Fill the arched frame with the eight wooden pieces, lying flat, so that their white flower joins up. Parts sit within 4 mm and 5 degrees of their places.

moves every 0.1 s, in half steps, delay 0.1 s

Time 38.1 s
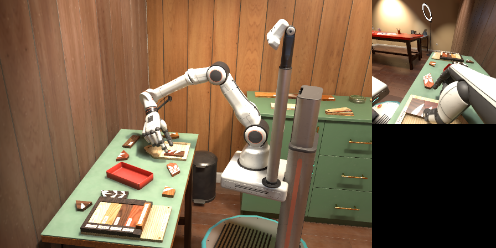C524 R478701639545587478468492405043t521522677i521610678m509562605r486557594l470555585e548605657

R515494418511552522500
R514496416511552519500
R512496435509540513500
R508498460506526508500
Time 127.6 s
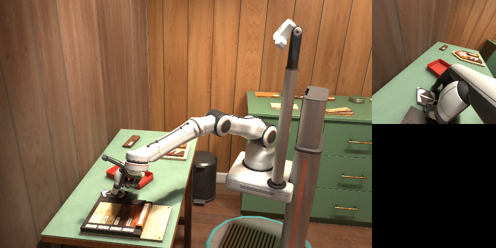C524 R425713557456590502507501600030t522533676i522606678m509562605r486557594l470555584e534647590

R515432497t498484501
R519448499
R521472502500498500500t502506500
R523492501t502511500
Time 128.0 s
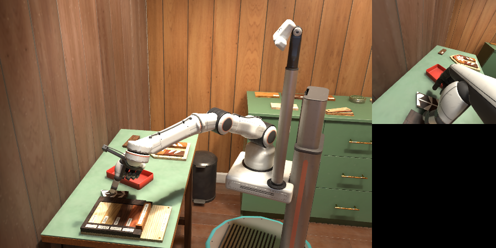C524 R428702556456590503507501600048t519515677i522606678m509562605r486557594l470555584e537641591

R523500501501498502500t502511500
R517508500
R508510501
R504508502
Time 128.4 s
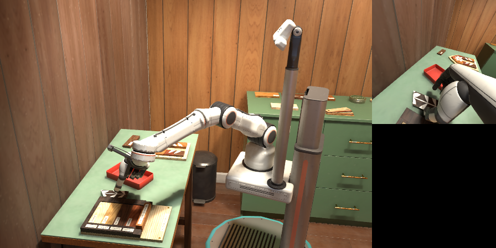C524 R431702556456590502505500600037t521526677i522606678m509562605r486557594l470555584e539637591

hold
hold
hold
hold
hold
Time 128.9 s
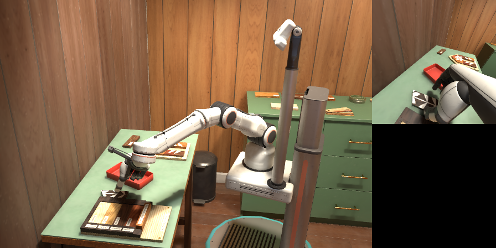C524 R432703556456590502506500600036t521526677i522606678m509562605r486557594l470555584e539637591

hold
R494504502
R487510502499502498500
R481516504
R481518504500502500500
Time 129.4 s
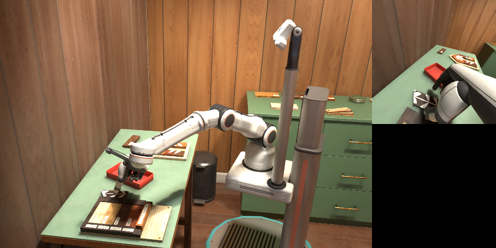C524 R429705557457590503507500600036t521526677i522606678m509562605r486557594l470555584e537642590

R484532504
R488544501
R496540501
R502526499500500500500
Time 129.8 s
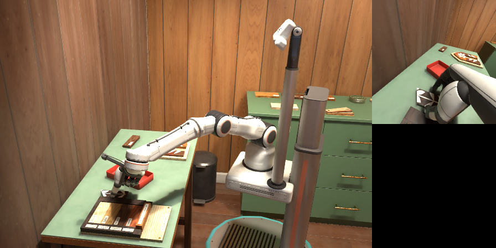C524 R426713557456590503508500600030t522533676i522606678m509562605r486557594l470555584e534647590

R503514498t499492500
Rt498490500
Rt497488501
Rt497486501
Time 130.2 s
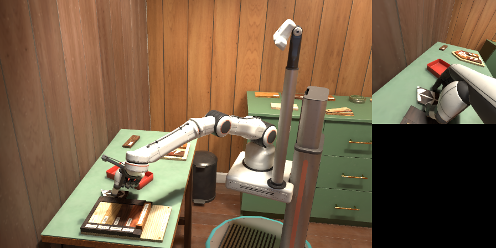C524 R426714557456590502508502600028t523534675i522606678m509562605r486557594l470555584e534647590

Rt497485501
R504506502t497484501
R503502508t496482501
R504502509t496482501
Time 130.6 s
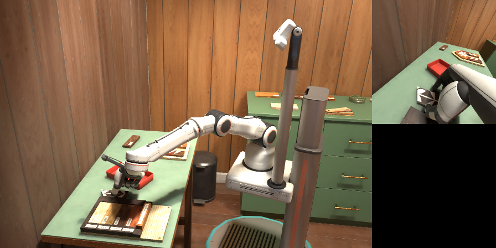C524 R426714558456590502507501600031t522531676i522606678m509562605r486557594l470555584e534646590

R505502511
R506502508t497487501
R506504505
R506506501t497493500
